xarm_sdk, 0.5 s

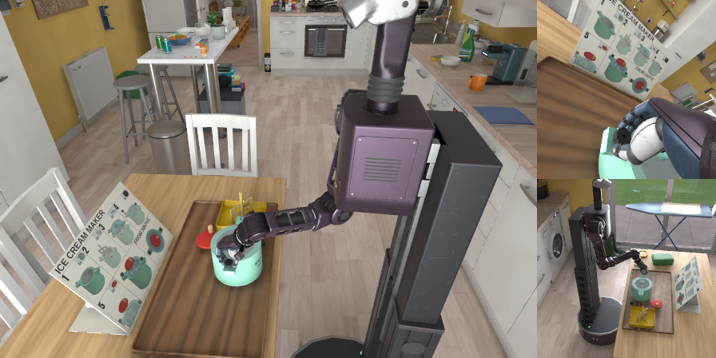R 414 -27 156, 0 1 -100, 94 -35 0, 20, tips 13 22 104, 20 54 105, 5 55 105, -8 35 47, -18 35 43. Base. Camera 164 677 956, 14 -82 -56, -99 -16 -2
arm.set_servo_cartesian([414.1, -27.4, 155.6, 180.0, -0.6, 69.3])
arm.set_gripper_position(211)
arm.move_thumb(12.7, 21.9, 104.5)
arm.move_index(20.3, 54.0, 105.5)
arm.move_middle(4.8, 55.0, 105.0)
arm.move_ring(-8.1, 35.2, 47.2)
arm.move_little(-18.5, 35.5, 43.0)
base.move(0.0, 0.0, 0.0)

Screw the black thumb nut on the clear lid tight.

arm.set_servo_cartesian([413.0, -27.4, 155.3, 180.0, 0.2, 63.6])
arm.set_gripper_position(52)
arm.move_thumb(14.3, 37.1, 100.0)
arm.move_index(18.5, 47.6, 103.4)
arm.move_middle(4.6, 48.2, 102.2)
arm.move_ring(-8.2, 35.1, 47.0)
arm.move_little(-18.2, 35.5, 42.9)
base.move(0.1, 0.0, 0.0)
